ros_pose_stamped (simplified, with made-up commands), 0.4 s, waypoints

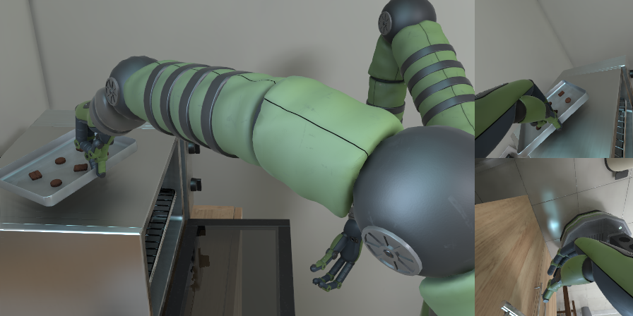R 309 -405 751, 68 71 -19, -27 0 -96, 29, tips 14 19 147, 23 63 144, 6 63 144. L 697 -225 1113, 20 -19 -96, -70 65 -27, 0, tips 17 -41 145, 14 -51 144, 6 -35 76. Camera 439 462 1526, 5 -87 -49, -100 -6 0
right_pose: {position: {x: 0.3094, y: -0.4052, z: 0.7514}, orientation: {x: -0.685, y: 0.358, z: -0.177, w: 0.610}}
right_gripper: {position: 0.0294}
right_thumb: {thumb_x: 0.0145, thumb_y: 0.0189, thumb_z: 0.1467}
right_index: {index_x: 0.0231, index_y: 0.0632, index_z: 0.1436}
right_middle: {middle_x: 0.0062, middle_y: 0.0634, middle_z: 0.1441}
left_pose: {position: {x: 0.6969, y: -0.2248, z: 1.1132}, orientation: {x: -0.396, y: 0.908, z: -0.127, w: 0.056}}
left_gripper: {position: 0.0000}
left_thumb: {thumb_x: 0.0168, thumb_y: -0.0406, thumb_z: 0.1451}
left_index: {index_x: 0.0141, index_y: -0.0511, index_z: 0.1435}
left_middle: {middle_x: 0.0063, middle_y: -0.0351, middle_z: 0.0758}

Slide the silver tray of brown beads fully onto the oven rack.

right_pose: {position: {x: 0.3094, y: -0.4052, z: 0.7514}, orientation: {x: -0.684, y: 0.357, z: -0.177, w: 0.611}}
right_gripper: {position: 0.0295}
right_thumb: {thumb_x: 0.0146, thumb_y: 0.0185, thumb_z: 0.1469}
right_index: {index_x: 0.0232, index_y: 0.0636, index_z: 0.1437}
right_middle: {middle_x: 0.0063, middle_y: 0.0640, middle_z: 0.1440}
left_pose: {position: {x: 0.6908, y: -0.2266, z: 1.1157}, orientation: {x: -0.404, y: 0.904, z: -0.130, w: 0.055}}
left_thumb: {thumb_x: 0.0175, thumb_y: -0.0668, thumb_z: 0.1395}
left_index: {index_x: 0.0190, index_y: -0.0250, index_z: 0.1303}
left_middle: {middle_x: 0.0063, middle_y: -0.0352, middle_z: 0.0720}
